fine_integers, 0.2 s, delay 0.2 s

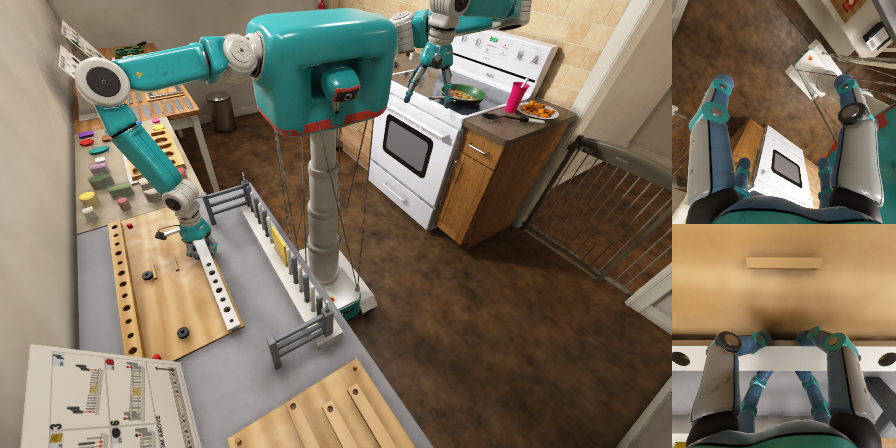R 186 -527 29, 0 0 -100, -74 68 0, 42, tips 0 -28 123, 28 0 122, 0 27 122, -27 0 122. L 330 151 446, 0 0 -100, 0 -100 0, 126, tips 0 73 123, 73 0 123, 0 -73 123, -73 0 123. Base. Camera 943 -499 764, -62 37 -69, 50 87 3
18629,-52660,2899,12593,-28735,40,4174,0,-2787,12258,2768,0,12249,0,2727,12236,-2691,0,12246,32962,15055,44565,-31406,-27,20,12610,0,7268,12314,7279,0,12309,0,-7279,12309,-7279,0,12309,0,0,0

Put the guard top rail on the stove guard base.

18548,-52639,9922,12591,-28736,46,2692,0,-334,11004,-600,0,10307,0,-472,10406,511,0,10444,32965,15076,44561,-31408,-27,2,12610,0,7273,12311,7279,0,12308,0,-7278,12309,-7280,0,12308,0,0,0
